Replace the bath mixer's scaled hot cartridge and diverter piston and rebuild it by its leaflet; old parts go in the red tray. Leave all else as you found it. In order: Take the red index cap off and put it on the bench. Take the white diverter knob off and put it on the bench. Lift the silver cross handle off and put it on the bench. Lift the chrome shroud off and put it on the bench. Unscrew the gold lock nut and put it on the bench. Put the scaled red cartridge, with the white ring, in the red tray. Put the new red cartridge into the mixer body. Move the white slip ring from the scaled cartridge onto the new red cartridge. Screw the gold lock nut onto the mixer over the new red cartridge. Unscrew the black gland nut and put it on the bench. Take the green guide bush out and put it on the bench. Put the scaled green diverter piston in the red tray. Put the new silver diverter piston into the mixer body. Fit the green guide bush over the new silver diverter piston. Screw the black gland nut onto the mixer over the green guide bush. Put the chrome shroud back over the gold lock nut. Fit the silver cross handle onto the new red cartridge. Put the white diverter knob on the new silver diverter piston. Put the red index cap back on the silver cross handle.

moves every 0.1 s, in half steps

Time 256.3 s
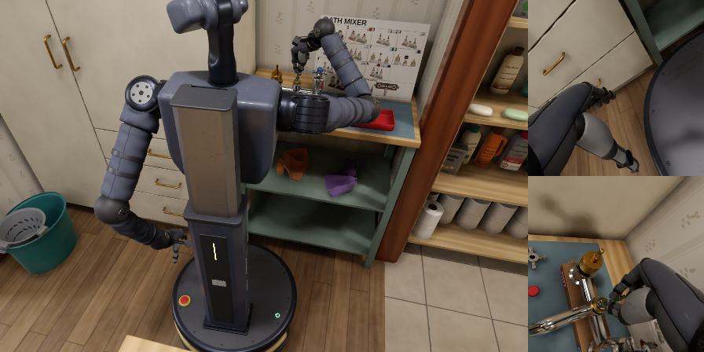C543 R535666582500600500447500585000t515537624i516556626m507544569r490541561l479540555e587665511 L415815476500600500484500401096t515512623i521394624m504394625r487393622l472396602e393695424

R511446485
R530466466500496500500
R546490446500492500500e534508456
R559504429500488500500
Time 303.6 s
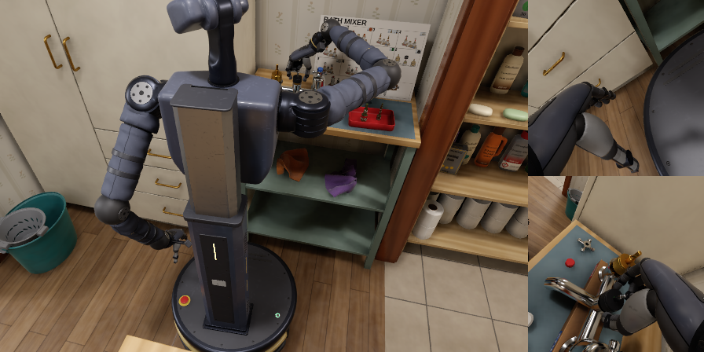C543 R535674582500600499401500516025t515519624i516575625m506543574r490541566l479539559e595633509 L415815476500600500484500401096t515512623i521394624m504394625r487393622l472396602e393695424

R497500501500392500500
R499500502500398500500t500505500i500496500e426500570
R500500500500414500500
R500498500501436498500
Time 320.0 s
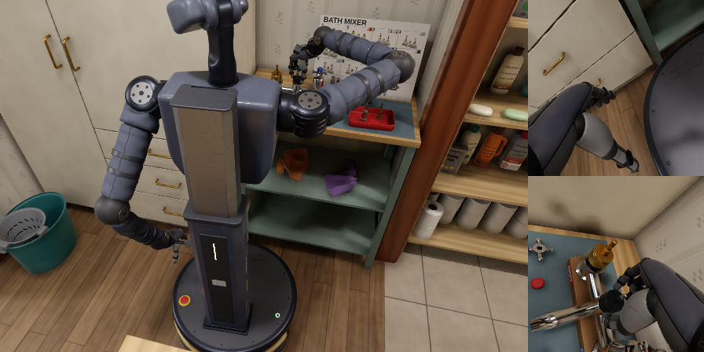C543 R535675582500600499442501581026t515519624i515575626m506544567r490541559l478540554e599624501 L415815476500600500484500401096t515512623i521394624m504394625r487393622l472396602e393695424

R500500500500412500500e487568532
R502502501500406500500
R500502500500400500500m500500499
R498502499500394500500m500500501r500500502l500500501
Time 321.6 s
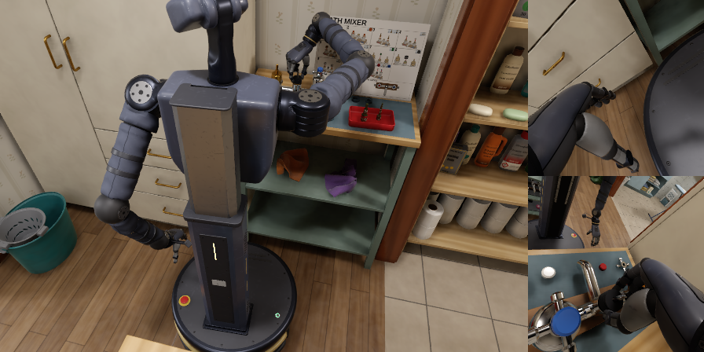C543 R535675582500600499411500454017t515523624i515568625m506544569r490540561l479540555e580634524 L415815476500600500484500401096t515512623i521394624m504394625r487393622l472396602e393694425

R502498501502590501500e572498435 Le498500499
R502498501500602500500t502519496m500500497r500501497l500500498 Le504502493
R500500500500606500500
R500498500502602501500m500500497r500501498l500501498e552478433
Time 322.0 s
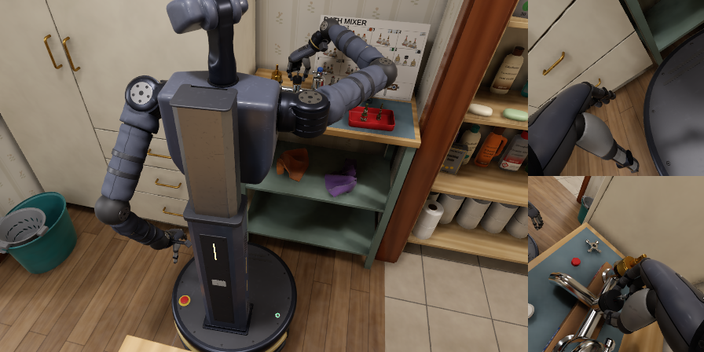C543 R535675582501600499403501524017t514523624i515568625m506544565r490541558l479540552e594633510 L415815476500600500484500401096t515512623i521394624m504394625r487393622l472396602e393695424

R500498500502594501500
R500500500502588501500
R500500500500586500500t504519495m500501499r500501499l500501499
R501500498500584500500
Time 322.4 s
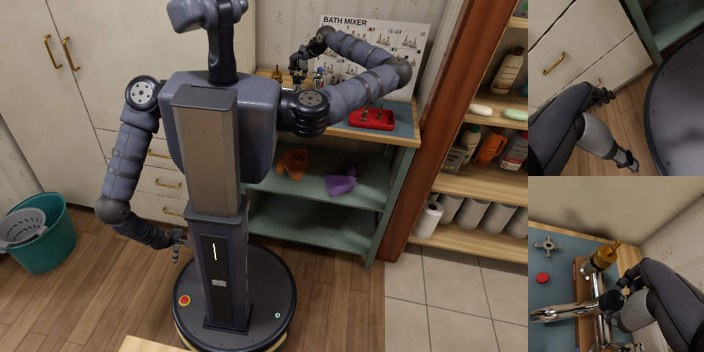C543 R535675582500600499438500579017t513524624i515568625m506544563r490542556l478541551e600627502 L415815476500600500484500401096t515512623i521394624m504394625r487393622l472396602e393694424

R501500498501586498500e497490503
R501500498501590498500e489512520
R498498499501588498500
R498498499501576498500
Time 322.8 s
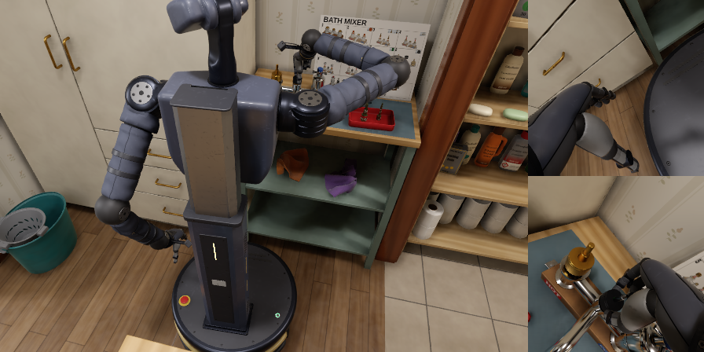C543 R535675582499600499497501600017t513524624i515568625m506545563r490543556l478542551e598627505 L415815476500600500484500401096t515512623i521394624m504394625r487393622l472396602e393695424

R498498499501556498500
R499498497501528496500t506518495
R499498497499510496500
R499500497499502497500t508518495
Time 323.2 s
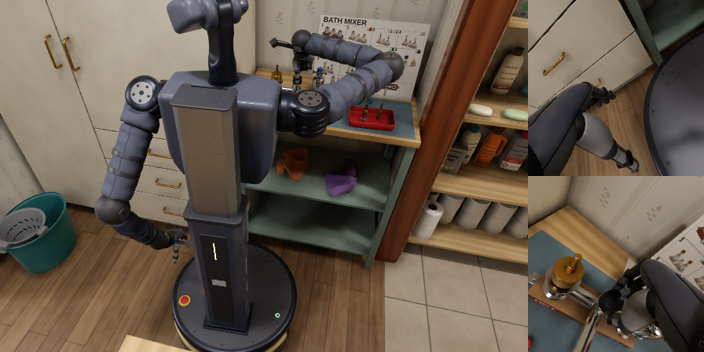C543 R535675582499600500523500597017t511524624i516568625m506545563r490543556l478542551e595627508 L415815476500600500484500401096t515512623i521394624m504394625r487393622l472396602e393695424

hold
hold
Rt505510498i501490497
Rt500501500i500499500
Rt500499500i500501500
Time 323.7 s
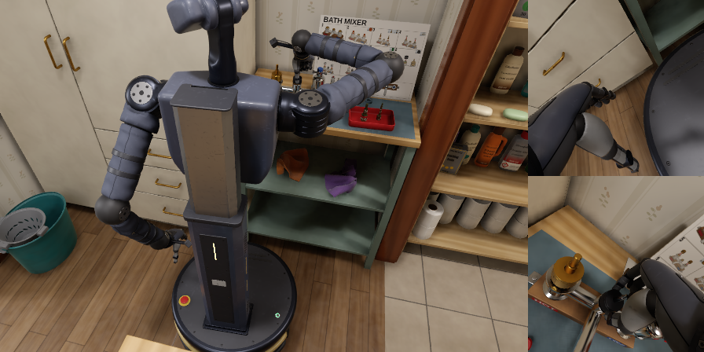C543 R535675582499600500522500597019t511523624i516569625m506545563r490543556l478542551e595627508 L415815476500600500484500401096t515512623i521394624m504394625r487393622l472396602e393695424

Rt500497500i500502500
R498500499t500496500i500503500
Rt501494500i500506500m500500502r500499502l500499501
Rt502495500i499506500m500500503r500499504l500499503
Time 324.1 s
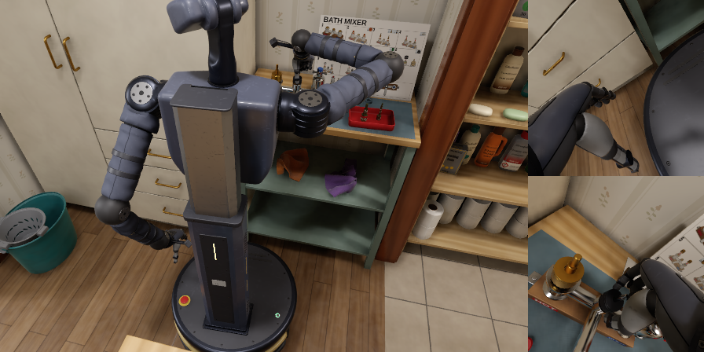C543 R535675582499600500523500597025t511519624i516574626m506545563r490542556l478541551e595627508 L415815476500600500484500401096t515512623i521394624m504394625r487393622l472396602e393695424

Rt503497500m500499509l501498506
Rm500499507r500499506l500500504
Rm500500512l500500502
R499500502m500501511r500499505l500500502
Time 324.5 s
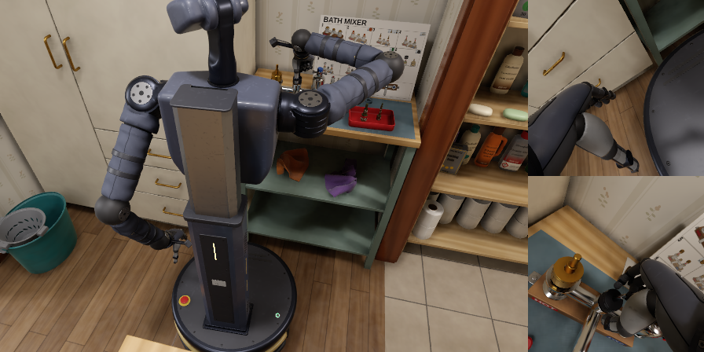C543 R535674582499600500523500597029t514516624i515578626m506544570r490541562l478540556e595627509 L415815476500600500484500401096t515512623i521394624m504394625r487393622l472396602e393695424

R499484502t501500500r500500502
R500462500r500500502
R500438500l501500501
R501430496498498499500t500493500i500507500m500499499
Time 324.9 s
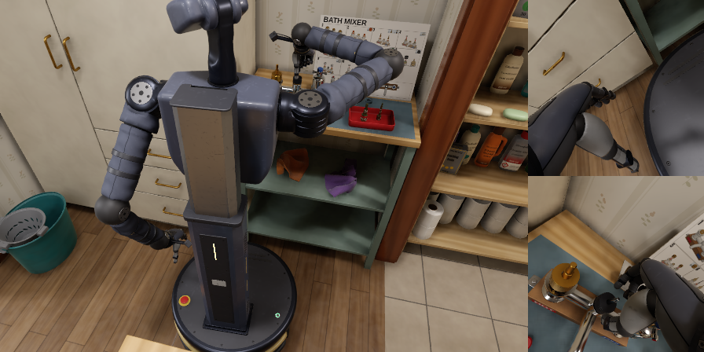C543 R535669582500600500523500597030t515516624i515578626m506544580r490540566l478540558e594624509 L415815476500600500484500401096t515512623i521394624m504394625r487393622l472396602e393695424

R503444491500492500500t500492500i500508500m500499498l500500501
R511470474500480500500m500499495e521488467
R525502451500458500500l500499501
R532522435500442500500
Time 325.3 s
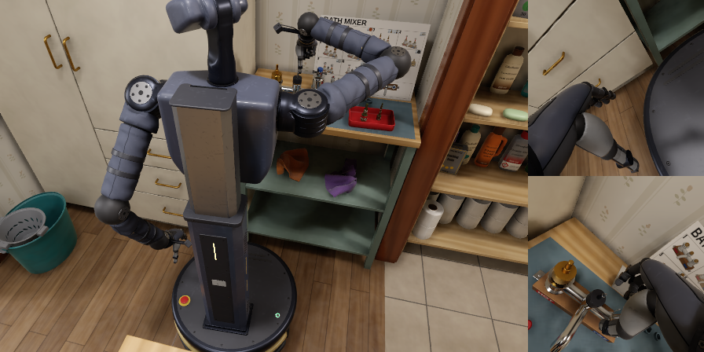C543 R537660576500600500506500600041t515508624i515586626m506543575r490540566l478540559e599622501 L415815476500600500484500401096t515512623i521394624m504394625r487393622l472396602e393694424

R537534426500434500500
R539536427500430500500
R541538434499430502500
R542538444499430502500
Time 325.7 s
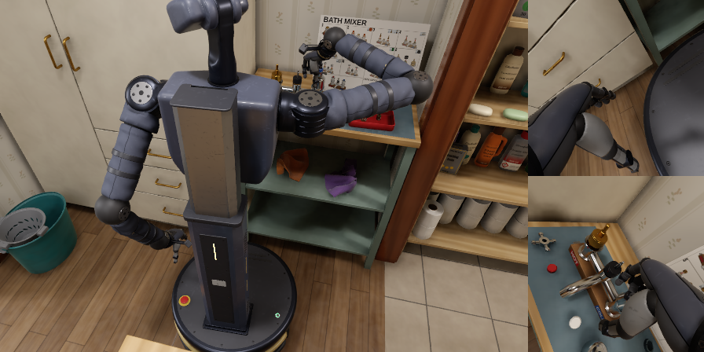C543 R546668561500600500457500590041t515508624i515586626m506543574r490540566l478539559e610630480 L415815476500600500484500401096t515512623i521394624m504394625r487393622l472396602e393694424

R546538456500430500500
R551536468500428500500
R551536479497428501500
R551538485498430499500
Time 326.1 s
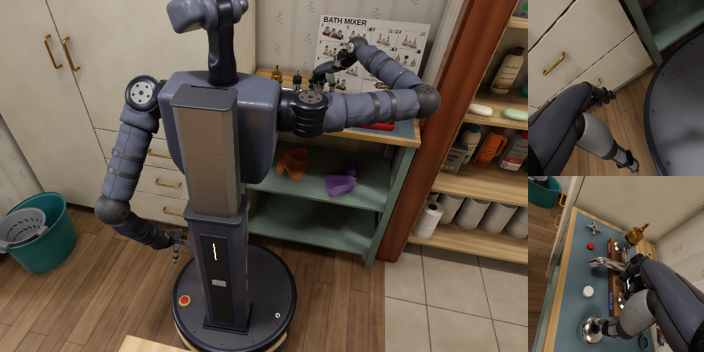C543 R555674554500600500421500562041t515508624i515586626m506543574r490540566l478539559e612635472 L415815476500600500484500401096t515512623i521394624m504394625r487393622l472396602e393694424

R548538489500432500500e498508518
R537536491500446500500e497506520
R521534494500472500500e498506512
R509528497
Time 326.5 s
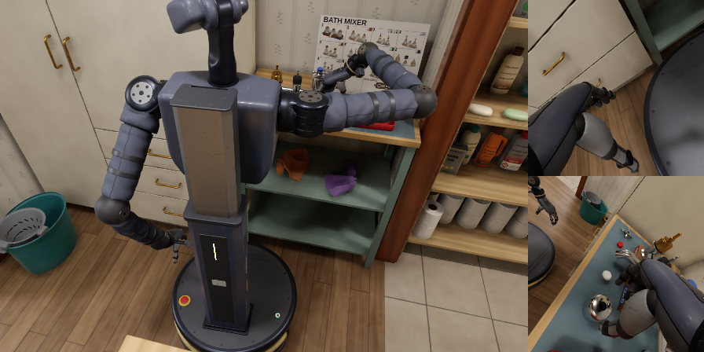C543 R564683552499600500403500523041t515508624i515586626m506543574r490540566l478539559e611636475 L415815476500600500484500401096t515512623i521394624m504394625r487393622l472396602e393695424

R504514499
hold
hold
hold
R498508499500498500500
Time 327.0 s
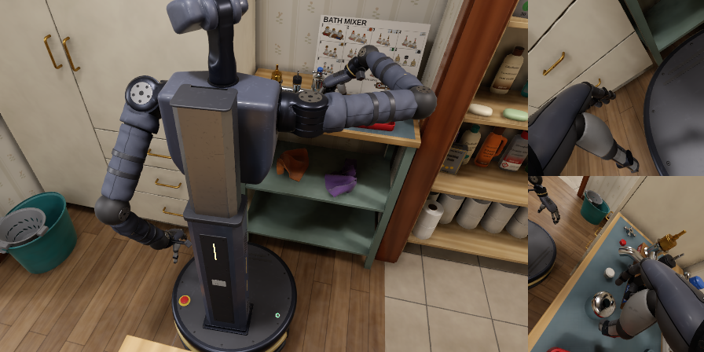C543 R565685552500600500403500523041t515508624i515586626m506543574r490540566l478539559e611637475 L415815476500600500484500401096t515512623i521394624m504394625r487393622l472396602e393695424

R498518499
R500532500
R500538500
R500532500
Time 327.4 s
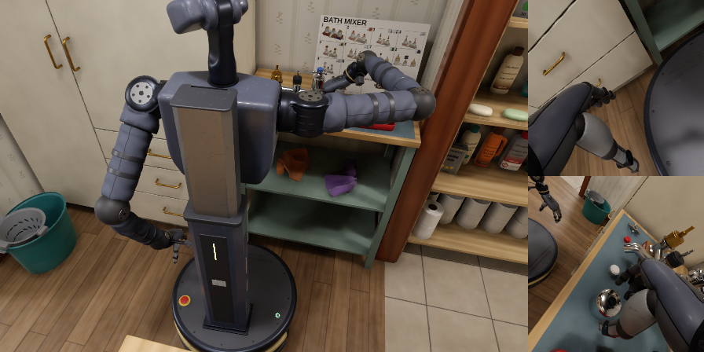C543 R565691552500600500402500522041t515508624i515586626m506543574r490540566l478539559e611638475 L415815476500600500484500401096t515512623i521394624m504394625r487393622l472396602e393695424

R500522500
hold
hold
hold
R500500500t500506500i500496500
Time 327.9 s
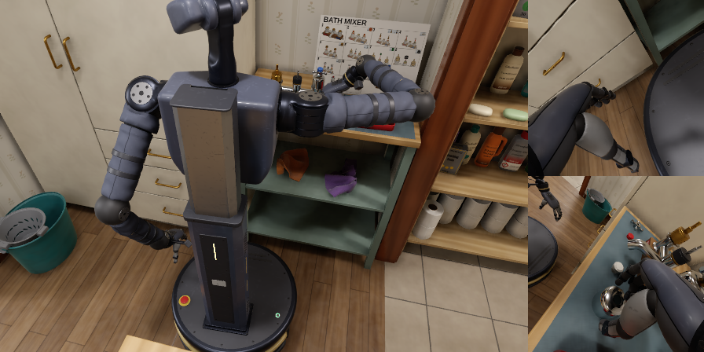C543 R565694552500600500402500522041t515508624i515586626m506543574r490540566l478539559e611639475 L415815476500600500484500401096t515512623i521394624m504394625r487393622l472396602e393695424

hold
Rt500505500i500496500
Rt500504500i500496500
Ri500495500
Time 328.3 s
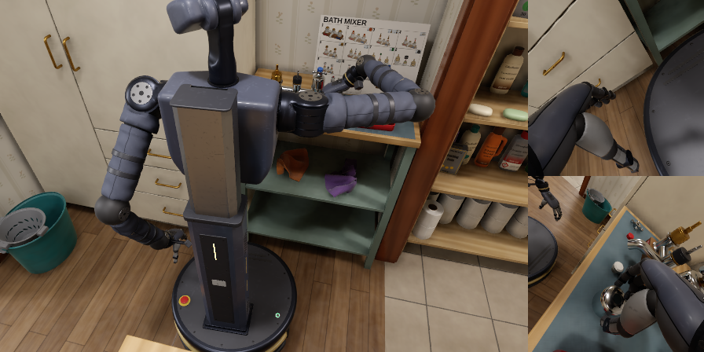C543 R565694552500600500402500522033t515514624i515581626m506543574r490540566l478539559e611639475 L415815476500600500484500401096t515512623i521394624m504394625r487393622l472396602e393695424

Rt500503500i500495500
Rt500503500i500495500
hold
Rt501510499i501490498m500500497r500500498l501500498
Rt502517498i502484497r500500497
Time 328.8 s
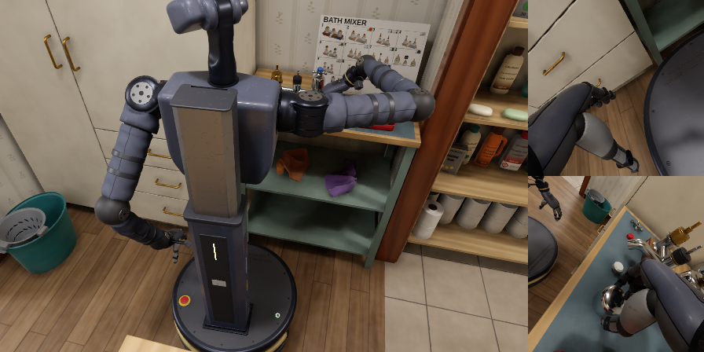C543 R565694552500600500402500522029t515516624i515576626m506543574r490540566l479539559e611639475 L415815476500600500484500401096t515512623i521394624m504394625r487393622l472396602e393695424

Rt502517497i502484497m500500497l501500497
Rt502519497i502483497m500500497r500500497
Rt501519497m500500497r500500497l501500498
Ri502482497m500500497r500500497l500500498
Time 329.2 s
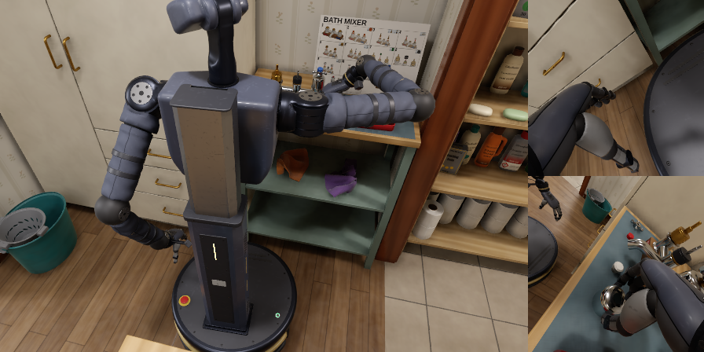C543 R565694552500600500402500522028t515517624i515576625m506543569r491540562l479539556e611639475 L415815476500600500484500401096t515512623i521394624m504394625r487393622l472396602e393695424

Rm500500497r500500497l500500498
R500492500
R500480500m500500497r499501497l500501498
R497458501
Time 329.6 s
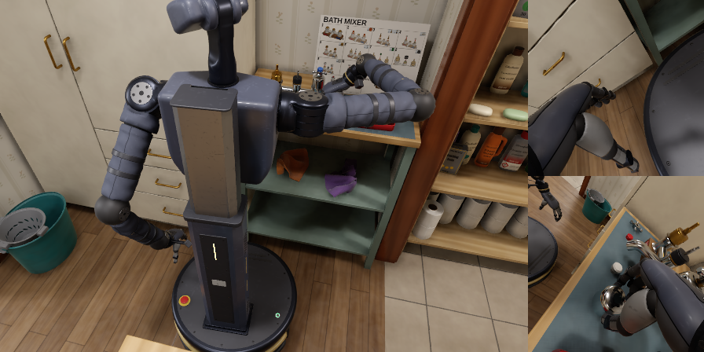C543 R565692552500600500402500522028t515517624i516576626m506543566r490540559l479539553e611639475 L415815476500600500484500401096t515512623i521394624m504394625r487393622l472396602e393695424

R492432506
R483416513500504500500i501482496m500501498r500501498l500501499
R470414522500512500500e493474521
R456422530500520500500e492472529
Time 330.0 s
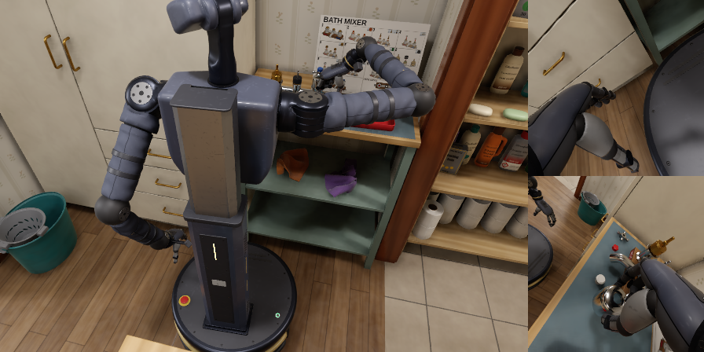C543 R562678554500600500403500524028t515517624i515576625m506544564r490541557l478541552e611635478 L415815476500600500484500401096t515512623i521394624m504394625r487393622l472396602e393695424

R444432540500528500500t502518497m500501499r500502499l500501499e490474537
R436444548498534499500e484474549
R427452554500536500500
R423456554500536500500
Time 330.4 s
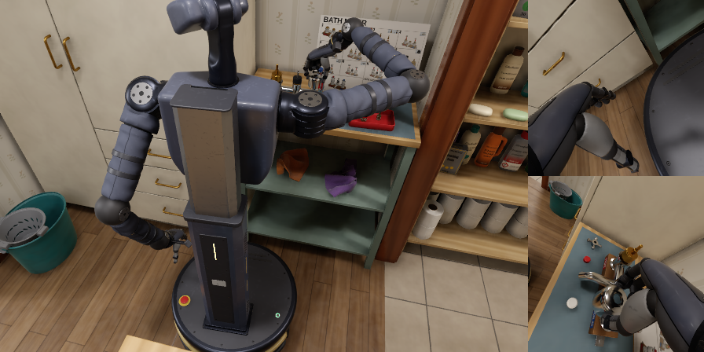C543 R548664564500600499412500547029t515517625i515576625m506545562r490543556l478542551e607629488 L415815476500600500484500401096t515512623i521394624m504394625r487393622l472396602e393695424

R421454554500536500500
R422454556500536500500
R422456556500536500500e458454562
R423456554500536500500
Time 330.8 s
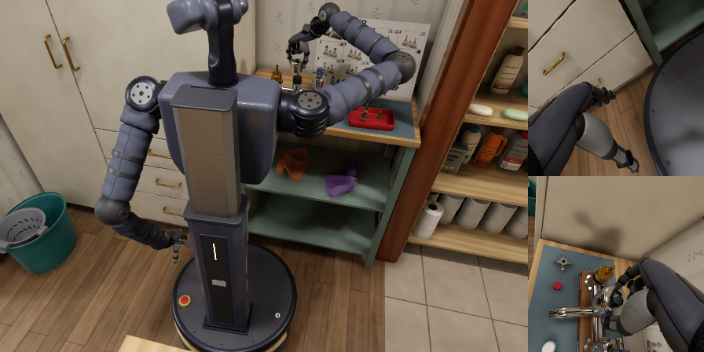C543 R531654576500600498427501569029t515517625i515576625m506545562r490543556l478542551e599621502 L415815476500600500484500401096t515512623i521394624m504394625r487393622l472396602e393695424

R423456554503536499500
R434472547502532501500
R450496536500526500500
R472516522500516500500
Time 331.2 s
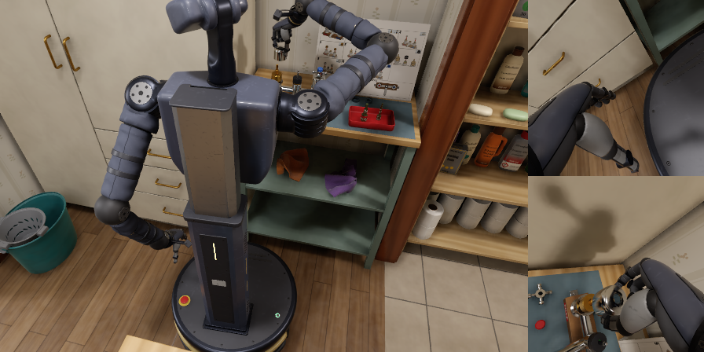C543 R516648586500600498445501584029t515517625i515576625m506545562r490543556l478542551e588614513 L415815476500600500484500401096t515512623i521394624m504394625r487393622l472396602e393695424

R488528511
R497526503
hold
hold
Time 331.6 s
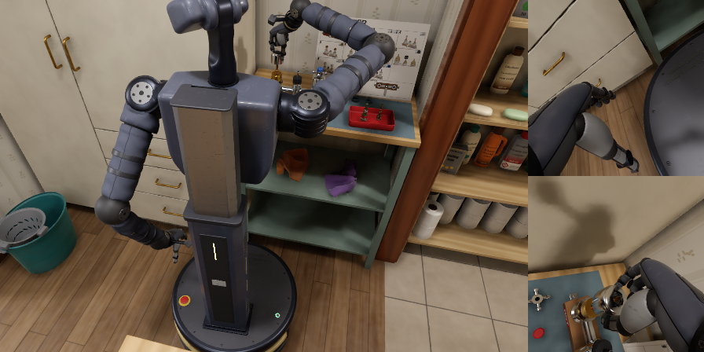C543 R514653587500600499448501585029t515517625i515576625m506545562r490543556l478542551e587615514 L415815476500600500484500401096t515512623i521394624m504394625r487393622l472396602e393695424

hold
hold
R501506498
R501516498
R500524500
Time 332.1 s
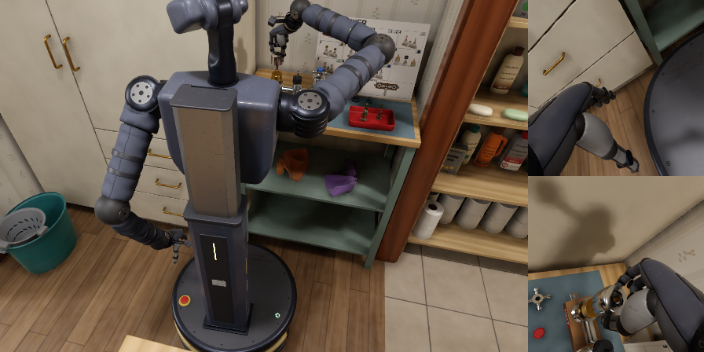C543 R514654587500600499447501585029t515517625i515576625m506545562r490543556l478542551e587616514 L415815476500600500484500401096t515512623i521394624m504394625r487393622l472396602e393695424

R500528500e503504499
R500534500
R500538500
R500542500
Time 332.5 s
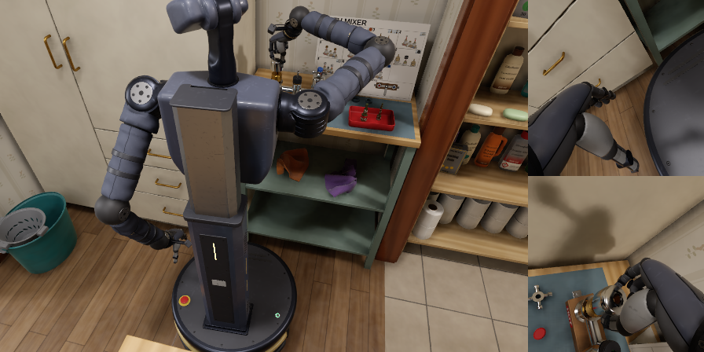C543 R514661587500600499447501585029t515517625i515576625m506545562r490543556l478542551e588618514 L415815476500600500484500401096t515512623i521394624m504394625r487393622l472396602e393695424

R500542500
R500542500t500518497
R500538500
R501530498
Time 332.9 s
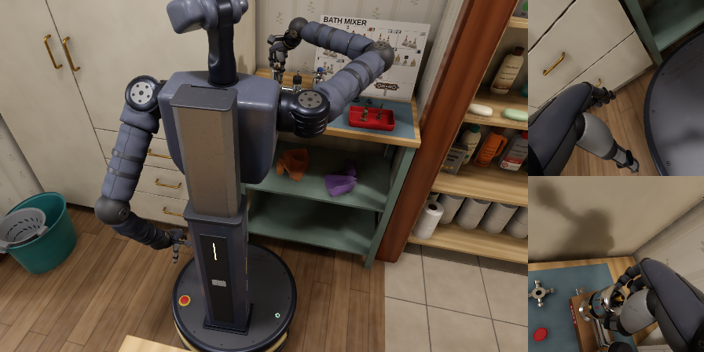C543 R514670587500600499448501585029t514517624i515576625m506545562r490543556l478542551e588622515 L415815476500600500484500401096t515512623i521394624m504394625r487393622l472396602e393695424

R500518500
R500510500
hold
hold
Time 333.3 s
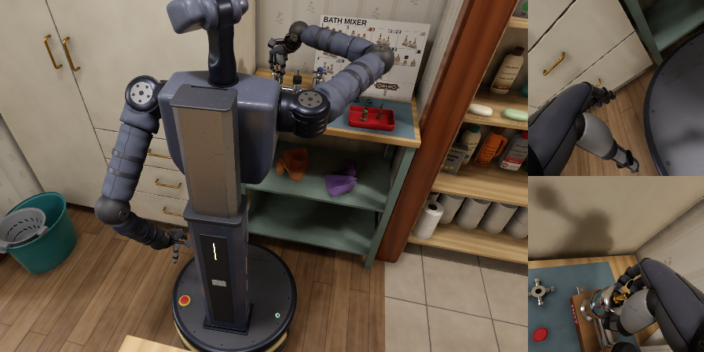C543 R515673587500600499448501585029t514516625i515575625m506546561r490543556l478542551e589624515 L415815476500600500484500401096t515512623i521394624m504394625r487393622l472396602e393695424

hold
R497504497
R497506497
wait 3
Rt501509499i501491499
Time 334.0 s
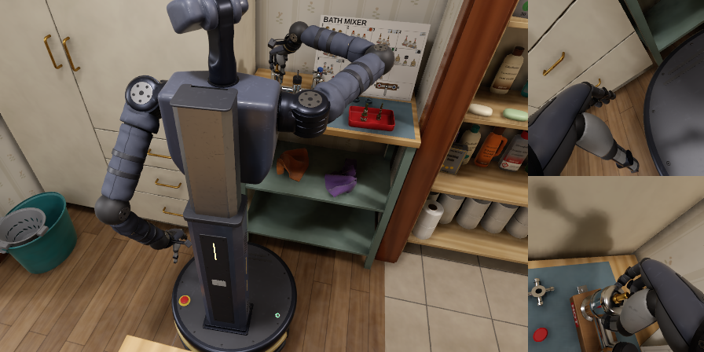C543 R515673587499600499448501585029t514516625i515575625m506546561r490543556l478542551e589624515 L415815476500600500484500401096t515512623i521394624m504394625r487393622l472396602e393695424

Rt501500500i500499500m500500501
Rt500499500i500501500
Rt500498500i500503500
R497504497t500497500i500504500
Rt500493500i500507500m500499503r500499502l500499501
